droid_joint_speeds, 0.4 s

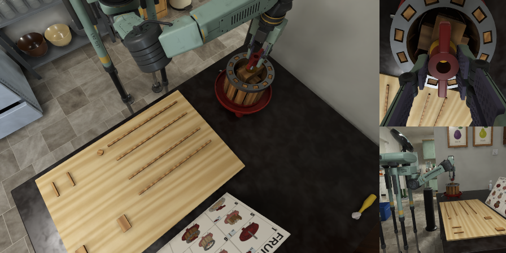R joints 8 115 -77 92 -65 101 -27, 592 338 1003, 1 0 -100, 90 44 1, 34. Torso joints 591. Base. Camera 938 -101 1551, -36 19 -91, 46 89 0

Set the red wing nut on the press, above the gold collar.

[0.02, -0.04, 0.01, 0.01, 0.01, -0.02, -0.03, 0.99, 0.000, 0.000, 0.000, 0.000]
